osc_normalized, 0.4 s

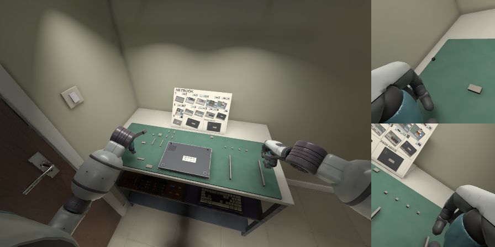R 596 -279 143, 7 0 -100, 100 0 7, 4, tips 24 41 133, 26 76 135, 9 54 93. L 564 463 56, 4 -3 -100, -55 -84 1, 6, tips 24 -40 134, 26 -77 136, 9 -54 92. Base. Head 13 41. Camera 130 19 722, 74 17 -66, 22 -98 0

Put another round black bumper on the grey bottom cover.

[0.000, 0.000, 0.000, 0.000, 0.000, 0.000, 0.93, 0.000, 0.000, 0.000, 0.000, 0.000, 0.000, 0.000, 0.000, 0.000, -0.317, 0.563, -0.047, 0.003, -0.003, 0.314, 0.90, 0.000, 0.000, 0.000, 0.000, 0.000, 0.000, 0.000, 0.000, 0.000, 0.000, 0.000, 0.000, 0.000, 0.000]
